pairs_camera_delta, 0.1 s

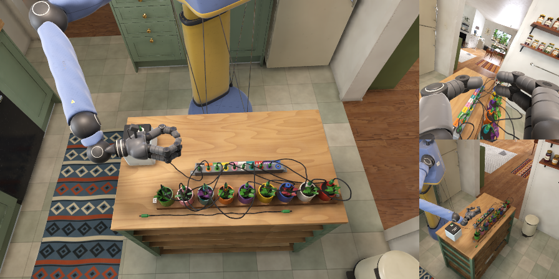R -101 -1 947, 97 -16 18, 24 65 -72, 23, tips 0 -23 159, 15 23 160, -15 22 160. Base. Camera 2071, -4 -50 -87

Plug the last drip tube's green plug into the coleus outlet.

position x=-35 y=+12 z=-17 rotation rx=+1.8 ry=-1.5 rz=+1.9 grip=-1 index index_x=+0 index_y=+0 index_z=+0 middle middle_x=+0 middle_y=+0 middle_z=+0 | base forward=+0 left=+0 turn_left=+0.0
